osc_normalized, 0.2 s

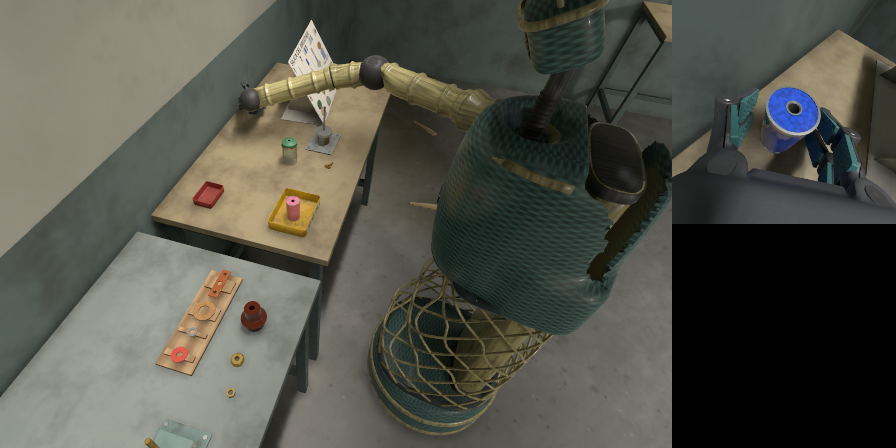R 1082 -447 37, 44 -70 -57, -85 -53 0, 72. Base. Camera 205 892 1014, 21 -63 -74, -93 -37 5

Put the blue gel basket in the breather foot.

[0.003, 0.004, -0.001, 0.000, 0.000, 0.000, -0.29, 0.000, 0.000, 0.000]
